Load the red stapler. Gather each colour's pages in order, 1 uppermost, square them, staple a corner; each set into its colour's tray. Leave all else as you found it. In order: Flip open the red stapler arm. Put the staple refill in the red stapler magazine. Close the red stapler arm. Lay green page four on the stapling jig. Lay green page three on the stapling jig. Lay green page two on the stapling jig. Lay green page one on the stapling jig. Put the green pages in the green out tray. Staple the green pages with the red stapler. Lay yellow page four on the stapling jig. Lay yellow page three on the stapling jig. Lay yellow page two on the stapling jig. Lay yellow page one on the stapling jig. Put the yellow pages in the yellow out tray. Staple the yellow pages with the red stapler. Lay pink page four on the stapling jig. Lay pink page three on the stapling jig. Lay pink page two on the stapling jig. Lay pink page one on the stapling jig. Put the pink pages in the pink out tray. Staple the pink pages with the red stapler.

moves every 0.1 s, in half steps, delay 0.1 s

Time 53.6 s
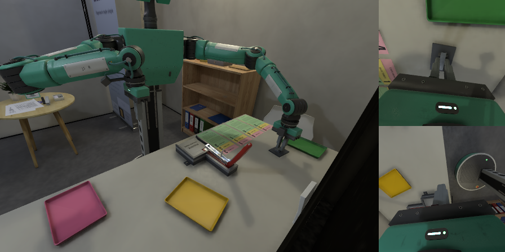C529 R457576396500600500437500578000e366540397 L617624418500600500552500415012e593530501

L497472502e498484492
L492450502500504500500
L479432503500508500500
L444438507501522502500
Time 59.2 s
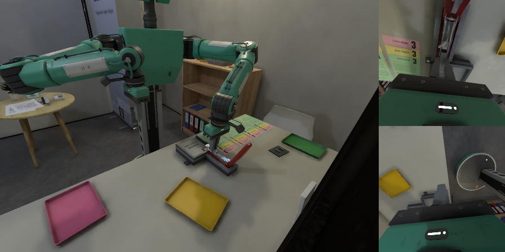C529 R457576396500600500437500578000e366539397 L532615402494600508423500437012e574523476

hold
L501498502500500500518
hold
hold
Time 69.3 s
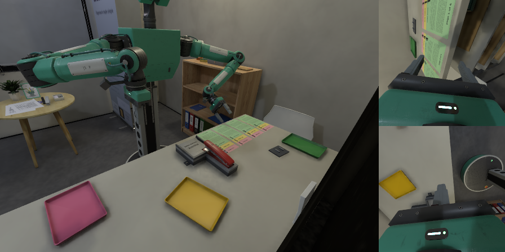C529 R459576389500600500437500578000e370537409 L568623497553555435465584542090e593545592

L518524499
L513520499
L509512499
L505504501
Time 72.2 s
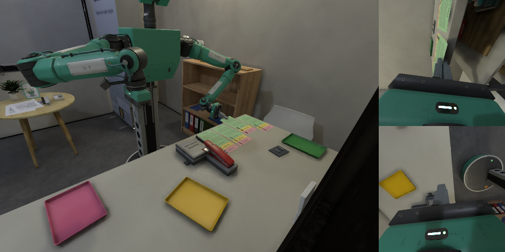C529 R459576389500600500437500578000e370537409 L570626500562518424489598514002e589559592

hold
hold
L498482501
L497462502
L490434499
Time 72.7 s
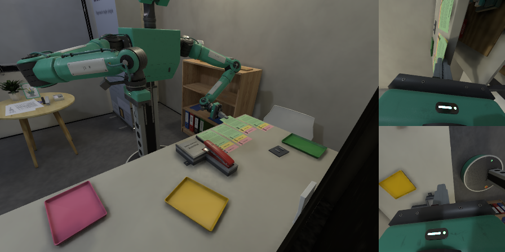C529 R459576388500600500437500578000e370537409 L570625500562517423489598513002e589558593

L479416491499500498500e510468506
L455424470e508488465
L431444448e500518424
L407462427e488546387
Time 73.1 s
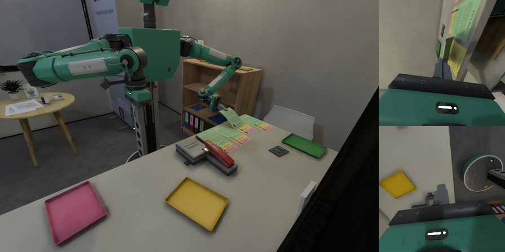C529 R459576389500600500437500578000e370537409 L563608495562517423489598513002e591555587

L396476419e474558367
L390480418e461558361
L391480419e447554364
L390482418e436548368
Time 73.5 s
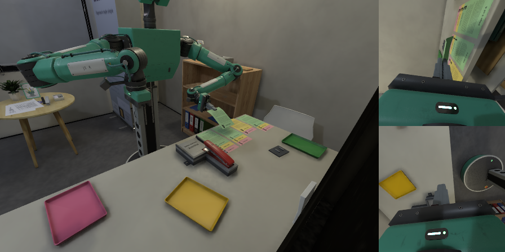C529 R459577388500600500437500578000e370537409 L543603479562517423489599514002e585565565

L389482419e424550380
L388484421e411574413
L384488426e392602444
L386490434e377608467
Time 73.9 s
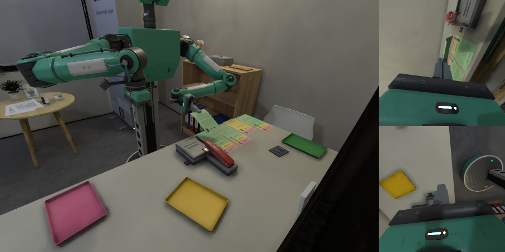C529 R459577388500600500437500578000e370537409 L518600461562517424489598514002e568578540

L390492441e371598480
L411496454e387578491
L442498471e417554504
L471498486e456528507
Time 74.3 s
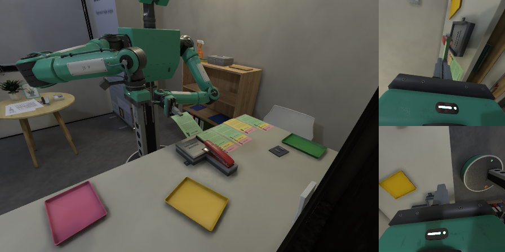C529 R459576388500600500437500578000e370537409 L494598448562518424489598514002e541599534

hold
hold
hold
hold
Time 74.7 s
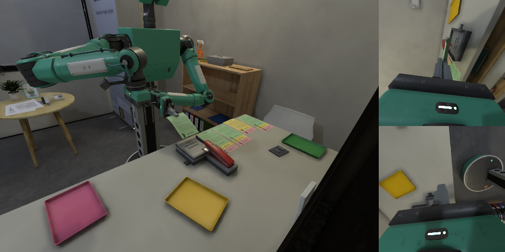C529 R459576388500600500437500578000e370537409 L490598445562517423489599513002e535603535

hold
hold
L496514498
L492532491
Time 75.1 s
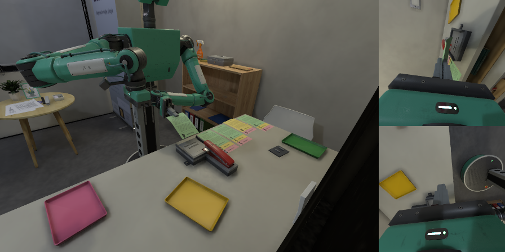C529 R459576388500600500437500578000e370537409 L490598445562517423489599513002e535603535

L494550485501500502500
L500560479504500502500
L513552470509500508500
L528536461515500514500e506494490
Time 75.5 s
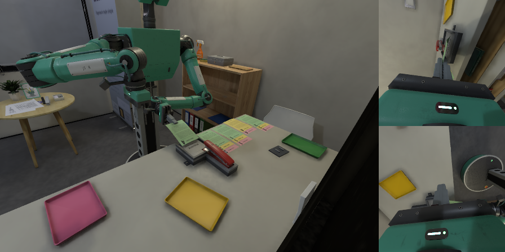C529 R459576388500600500437500578000e370537409 L489609442562518424489598515002e532605536

L539520455522500518500
L544508452525500520500
L540502456524502521500
L533500465523502519500
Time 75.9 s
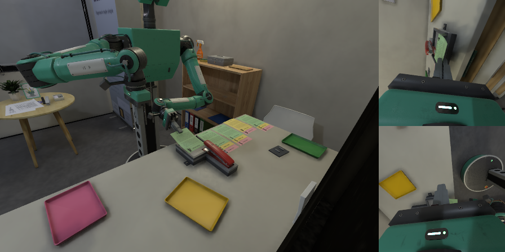C529 R459576388500600500437500578000e370537409 L497614431559538428477593529002e533603533

L523496475518500515500
L511496487510500510500
L505498497505500504500
L503498501501500502500
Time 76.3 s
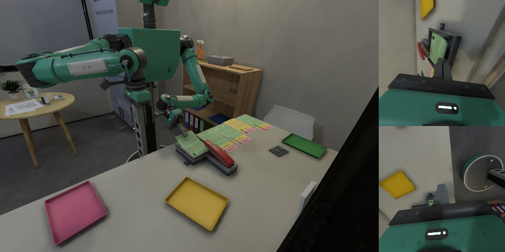C529 R459576388500600500437500578000e370537409 L502615425553553434466585542002e534601530

hold
hold
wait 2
L500498504500500500512
hold
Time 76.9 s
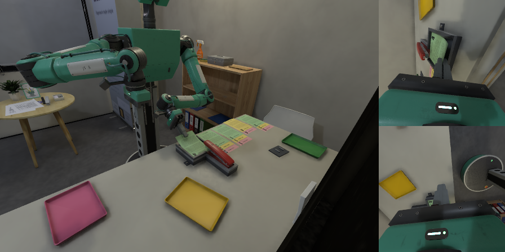C529 R459576388500600500437500578000e370537409 L502615425553554435466584542002e534601530

hold
hold
L497498506
L490498515
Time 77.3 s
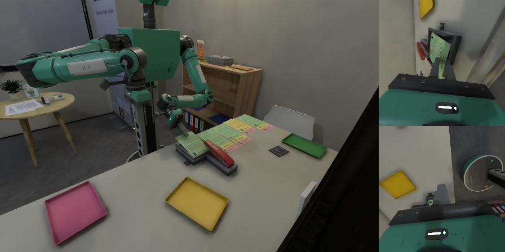C529 R459576388500600500437500578000e370537409 L502615425553554435466584542014e534601530

L481496532
L470496552e499510514
L478500570500500500540
L502506584500500500540
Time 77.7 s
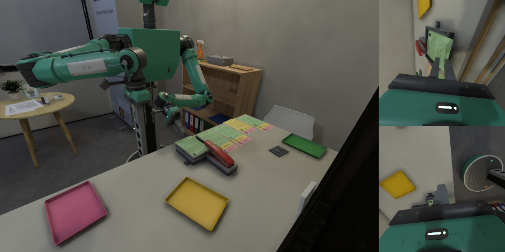C529 R459576388500600500437500578000e370537409 L497614433552554434466584542014e533602532

L533516594500500500540
L563524593500498500540
L575526582500498500535e567496588
L568526567
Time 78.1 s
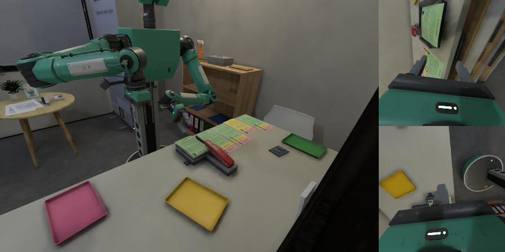C529 R459576389500600500437500578000e370537409 L507619453553554435465584542087e543606548

L555524544
L540520518
L533520504
L530520499
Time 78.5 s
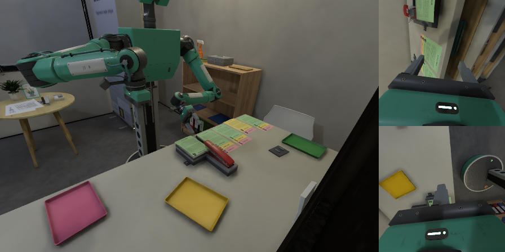C529 R459576388500600500437500578000e370537409 L518624460553554435465584542090e553604562

L529518497
L529518497
L524516498
L516510500
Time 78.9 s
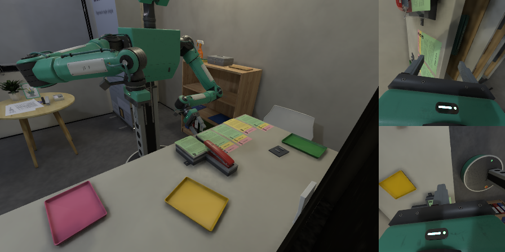C529 R459576388500600500437500578000e370537409 L524628459553554435466584542090e555603565

L510504501
hold
hold
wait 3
L509518488
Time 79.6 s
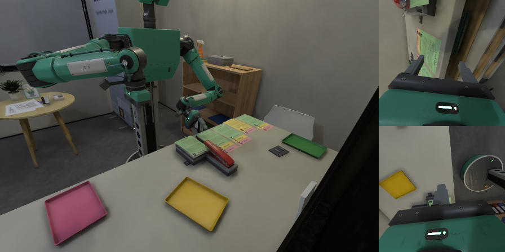C529 R459576388500600500437500578000e370537409 L526630459553554435465584542090e556602566

L518536476
L515536482e501498490
L503528498
L486514520
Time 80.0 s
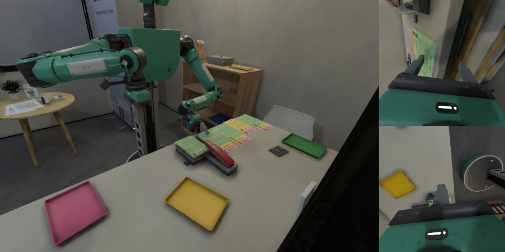C529 R459577388500600500437500578000e370537409 L529637455553554435466584542090e556603565

L471504538
L466504545
L469504543
L482506529
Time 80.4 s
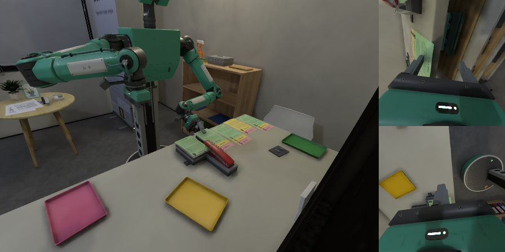C529 R459576388500600500437500578000e370537409 L524637460553554434466584541091e554604568

L494502513
L499488505503500501500
L500472504499500498500
L503462501483500487500
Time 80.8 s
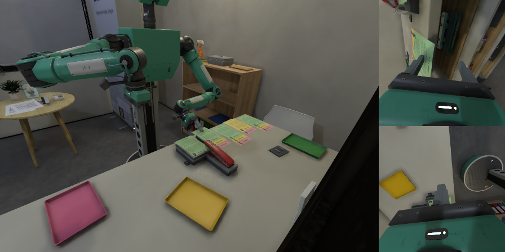C529 R459577388500600500437500578000e370537409 L521635464553554435466584542090e554605570

L503462498470500476460e504498502
L505468497465500472460e502498499
L506472494465500472460
L502482496477500481460
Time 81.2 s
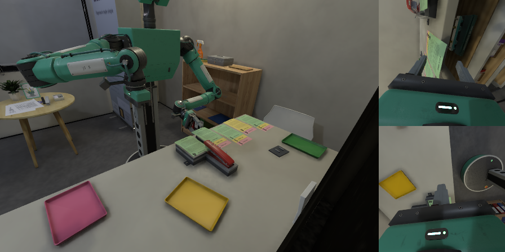C529 R459576388500600500437500578000e370537409 L522629463560532427479595525067e554605570

L500492500491500492460
L502496503495500496472
L502496503
hold
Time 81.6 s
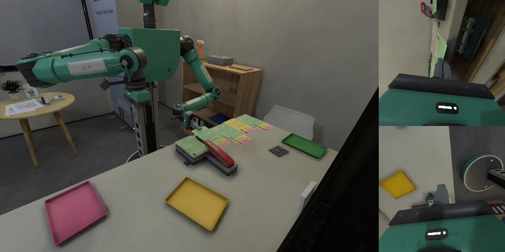C529 R459576388500600500437500578000e370537409 L523626462562518424489598514002e553605570

hold
hold
L499482503
L498464504
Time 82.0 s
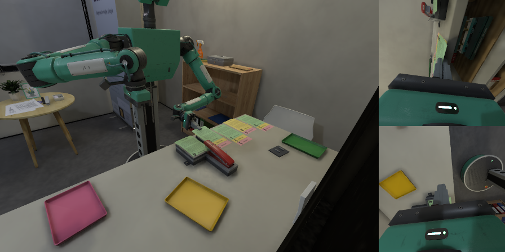C529 R459576388500600500437500578000e370537409 L523626462562518424489598514002e553605570

L494438506
L489414504497500499500e511488482
L476408498e503492466
L459416489e484502449
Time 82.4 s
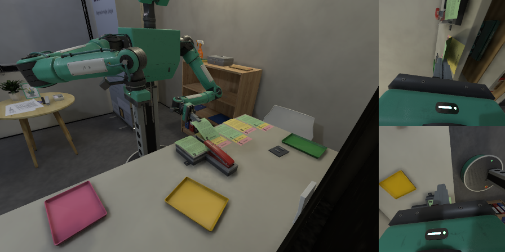C529 R459576388500600500437500578000e370537409 L520608462562517423489598513002e555604566

L433442467e454514427
L410466448e428520410
L398482439e415518408
L401494439e413512416
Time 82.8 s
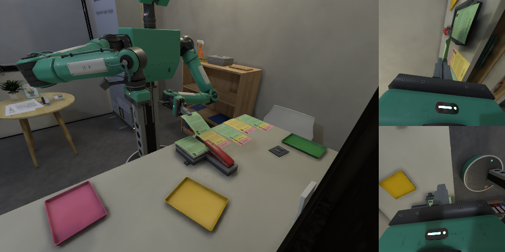C529 R459576388500600500437500578000e370537409 L504600454562517424489599513002e545606553

L421516451e428508442
L448538465e450508469
L478554474504502502500e472506488
L505556476507500505500
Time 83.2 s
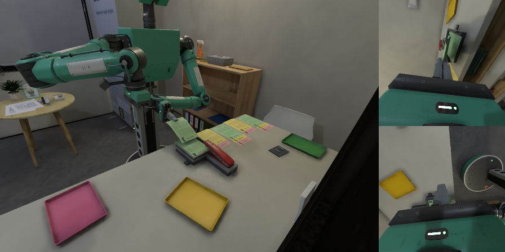C529 R459576388500600500437500578000e370537409 L489605443562517424489599513002e529609540

L523542468511500512500
L534526459516502516500
L540512456522502518500
L540506456524500518500
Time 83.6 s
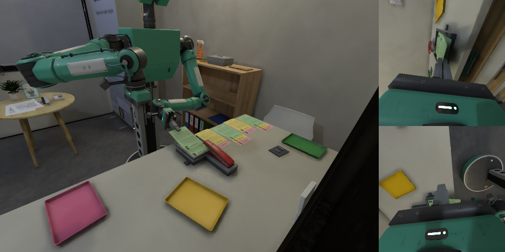C529 R459576388500600500437500578000e371537409 L494614434560531426481595524002e528609539

L534500462523500519500e506480471
L529498470520500519500
L520498479515500514500
L512496489509500508500
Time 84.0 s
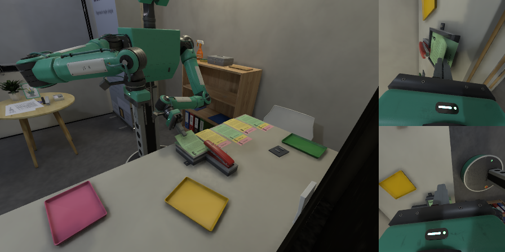C529 R459576388500600500437500578000e370537409 L501615426554550433468586539002e529605534

L505496497505500504500
L501498502
hold
hold
hold
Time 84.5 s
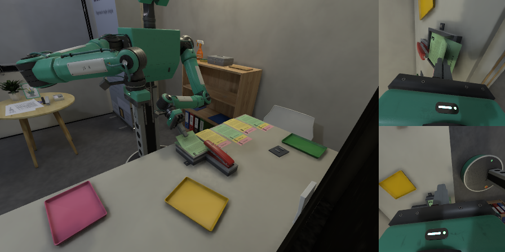C529 R459576388500600500437500578000e370537409 L502614425553554435466584542002e529604533

hold
L502500503
hold
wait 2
L501498502500500500512
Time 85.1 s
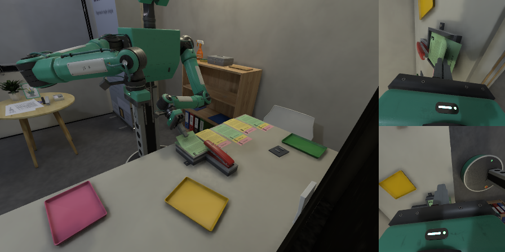C529 R459576388500600500437500578000e370537409 L502615425553554435466584542002e529604533

hold
hold
hold
L496496509
L488496519
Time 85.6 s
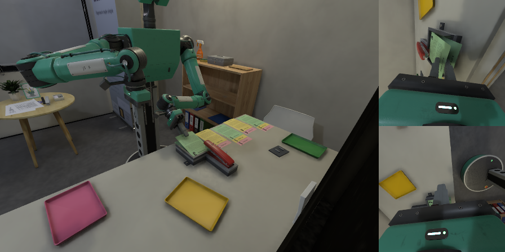C529 R459576388500600500437500578000e370537409 L503615425553554435466584542014e529604533

L478498538
L470496561
L489496580500500500540
L528498592500500500540
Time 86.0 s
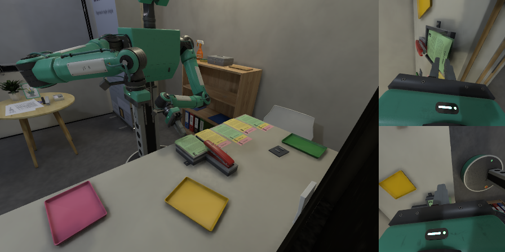C529 R459576388500600500437500578000e370537409 L498614433553554435466584542014e529607537

L565502597500500500540e568506583
L590506596500500500540e584496597
L602508593500498500531e585486608
L605508594e582476614
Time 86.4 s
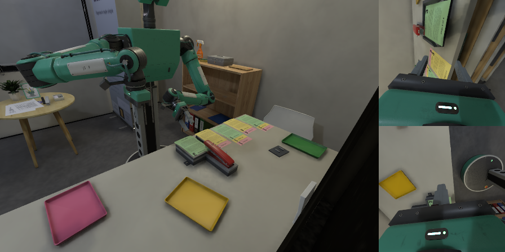C529 R459576388500600500437500578000e370537409 L510615453552554434466584542081e542609555

L602506593e578466619
L602506593e574454624
L601508592e570440626
L604508592
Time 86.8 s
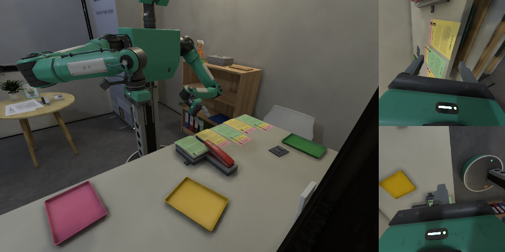C529 R459576388500600500437500578000e370537409 L533617473553554435465584542090e560601582

L603508595
L602508593
L601506592
L601508592e531386607
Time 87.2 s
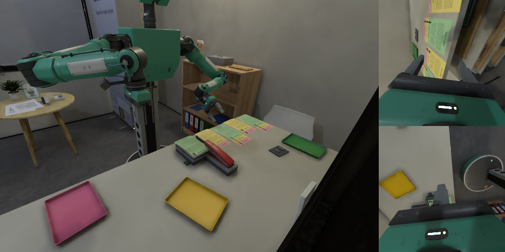C529 R459576389500600500437500578000e370537409 L556619493553554435465584542090e572583611

L597508589e523384588
L593508582
L580510563
L561516539502502499500
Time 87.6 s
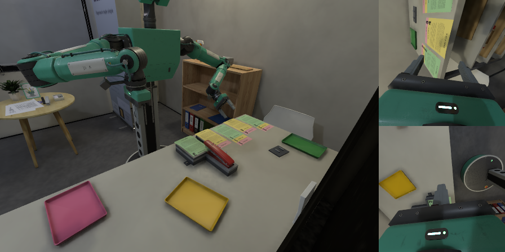C529 R459576389500600500437500578000e370537409 L578621512553554435465584542090e577558631

L544520516
L533520502
L530520496
L529520495
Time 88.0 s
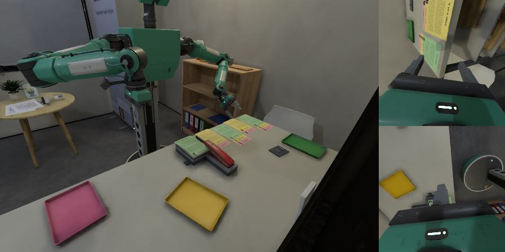C529 R459576389500600500437500578000e370537409 L590625517552555435466584543090e577553634

L525516495
L517512497
L509506499
hold
